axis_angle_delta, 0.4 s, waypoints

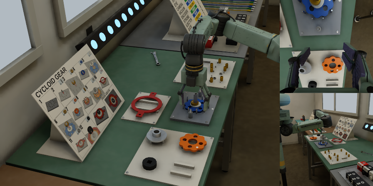R 626 138 109, -1 -1 -100, -95 31 0, 82. Base. Camera 679 1383 912, 10 -85 -52, -99 -8 -6

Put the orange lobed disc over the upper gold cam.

position: 0.6 10.1 -0.7; rotation: 0.02 -0.01 1.00 26.3; gripper: 11.0
base: 0.0 0.0 0.0
